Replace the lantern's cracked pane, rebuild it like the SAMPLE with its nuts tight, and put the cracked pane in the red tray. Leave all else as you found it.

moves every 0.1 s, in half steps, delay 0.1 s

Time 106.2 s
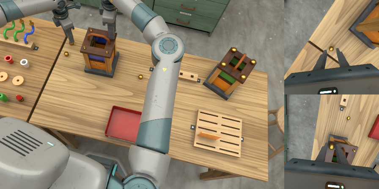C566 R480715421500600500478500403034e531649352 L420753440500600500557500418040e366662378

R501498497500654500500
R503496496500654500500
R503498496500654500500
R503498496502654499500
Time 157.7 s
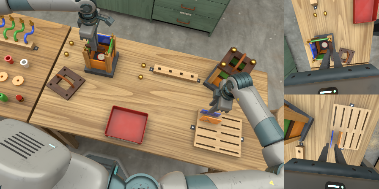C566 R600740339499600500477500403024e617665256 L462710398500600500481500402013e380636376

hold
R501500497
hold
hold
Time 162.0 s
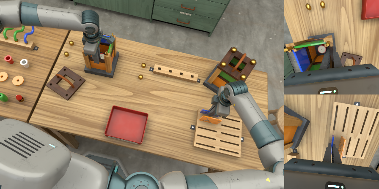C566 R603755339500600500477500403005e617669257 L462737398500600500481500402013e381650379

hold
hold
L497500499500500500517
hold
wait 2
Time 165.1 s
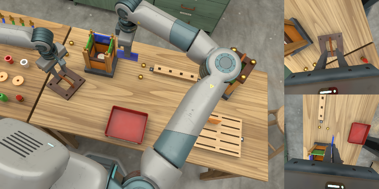C566 R493700386500600500479500402005e559639339 L421741378500600500445500417036e339653366

R347494561
R363504553
R392516543
R429520527
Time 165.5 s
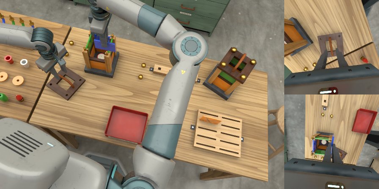C566 R472699395500600499480499402005e541638346 L420741378500600500445500417036e339653366

R462516514
hold
hold
hold
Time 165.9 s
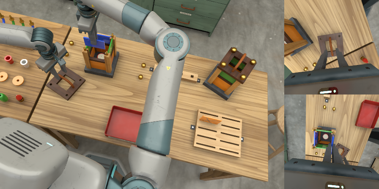C566 R462702399500600500480500402005e532640349 L420741378500600500445500417036e339653366

hold
hold
hold
R505498497
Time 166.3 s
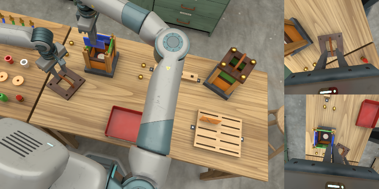C566 R462702399500600500480500402005e532640350 L420741378500600500445500417036e339653366

R507498496 L503498496
hold
hold
hold
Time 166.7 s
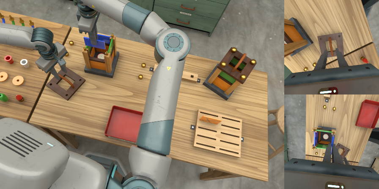C566 R463702399500600500480500402005e532640349 L421741378500600500445500417036e339654366

hold
R501502493501498497500 L504528498
R501508488 L504558498
R499524489 L504578498
R500540491500498500500 L504580498
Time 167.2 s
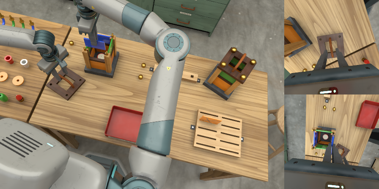C566 R463703398501600500481500402005e532640349 L421746378500600500445500417036e340656366

R502542495 L503558496
R503536496 L503532496500500500464
R503528496
R502524495
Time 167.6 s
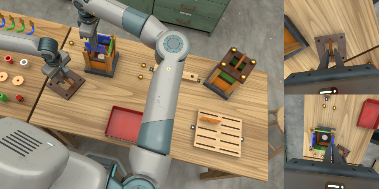C566 R463710398500600500481500402005e533644350 L421756378500600500445500417011e341662368

R501516497
hold
hold
hold
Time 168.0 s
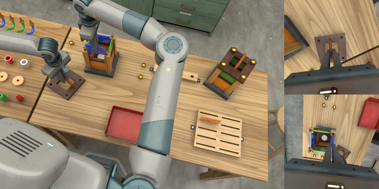C566 R463712398500600500481500402005e533645350 L421756378500600500445500417011e341662368

hold
R501522497
R501544497
R503560496
R503558496
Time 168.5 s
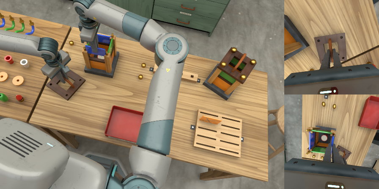C566 R463716398501600500481500402005e533647351 L421756378500600500445500417011e341662368

R503550496
R500540496
R501526497
hold
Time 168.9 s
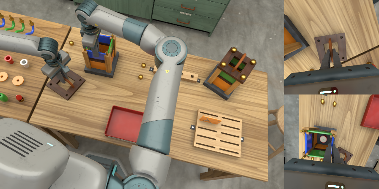C566 R463725398501600500481500402005e534653351 L421756378500600500445500417011e341662368

hold
hold
hold
R501500497500500500519
hold
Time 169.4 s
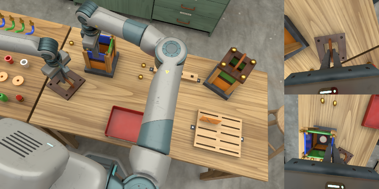C566 R463725398500600500481500402005e534653351 L421756378500600500445500417011e341662368

hold
hold
R503490496
R503456496
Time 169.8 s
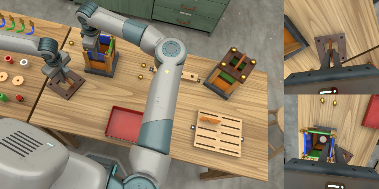C566 R463726398500600500481500402024e534654352 L421756378500600500445500417011e341662368

R506418499 L501494497
R526394503500504500503 L502464499500498500500
R555394508500510500506 L502426499e497456495
R599424515500516500500 L504382500502494499500
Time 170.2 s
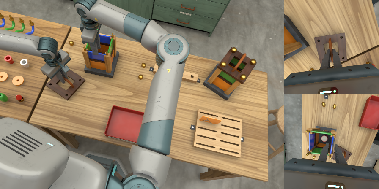C566 R465713398500600500480500402030e536646350 L421752378500600500445500416011e341660367

R638462520500522500504 L506354499500490500500
R658508525500526500500e598510468 L506338499501486502500
R661546526500530500500e596528469 L507328501501484502500
R647584524500530500500 L512326505500482500500
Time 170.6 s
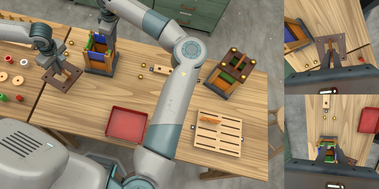C566 R488710402500600500467500406034e551645345 L422728379500600500451500413011e339647365

R632612521500530500504 L520328512500480500500
R616632517500530500500 L543340528500478500500e547416501
R609640517502528499500 L570358545500478500500e580422516
R602640516502528499500 L599392567500478500500e612436531
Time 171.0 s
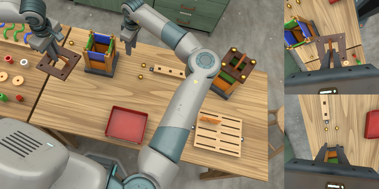C566 R507729406500600500452499412038e562656341 L427703383500600500461500408011e344633364

R595634515502526499500 L620424583500478500500e635456541
R574618510500520500500 L635458593500480500500e651476547
R553598507502514499500 L639480598502482499500e658492546
R528564502 L639496598502482499500e662506541
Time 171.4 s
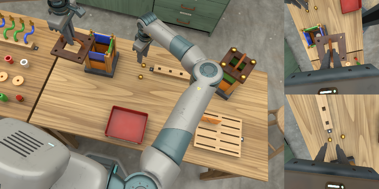C566 R520749408500600500442499418038e567667339 L447694397500600498472498404011e366627370

R513534500 L630508593504482500500e656516533
L598532569504486500500e621528526
R501502497500500500500 L563554544504490500500e578538521
L529550521e539534514
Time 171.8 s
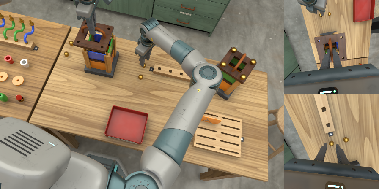C566 R522754409500600500441500419038e567669338 L464697409499600499480499402011e386630375

L509532509e516526510
Le507514505
L499504498
hold
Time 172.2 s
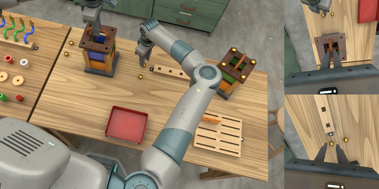C566 R521753409500600500441500419038e567669338 L465701411500600500481500402011e387632376

hold
L499498498
hold
R497496499
L496496497
R497496499
hold
